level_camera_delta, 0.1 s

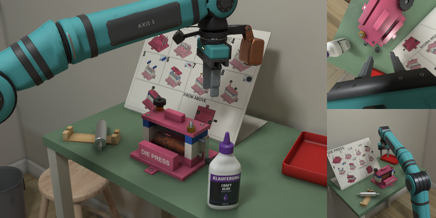R 119 374 968, 0 100 0, -22 0 97, 48. Camera 578, 0 41 91, 100 1 0

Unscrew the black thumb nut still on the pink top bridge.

R468474516500568500500
